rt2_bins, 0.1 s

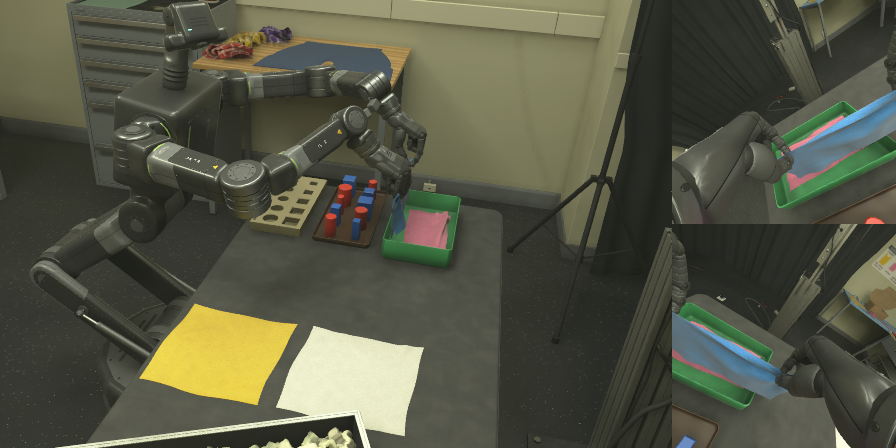R 649 -42 199, 9 12 -99, 100 -1 9, 0, tips 16 46 124, 15 61 125, 6 45 65, -10 42 58, -22 41 53. L 657 152 199, 9 -13 -99, -100 1 -9, 0, tips 16 -39 123, 17 -53 123, 7 -45 63, -10 -43 56, -22 -42 51. Base. Camera 812 -1431 932, -19 84 -51, 97 24 4

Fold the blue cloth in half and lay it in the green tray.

0 128 136 127 128 128 128 254 128 128 128 128 128 128 128 128 128 128 128 128 128 128 128 128 136 127 128 128 128 255 128 128 128 128 128 128 128 128 128 128 128 128 128 128 128 128 128 128
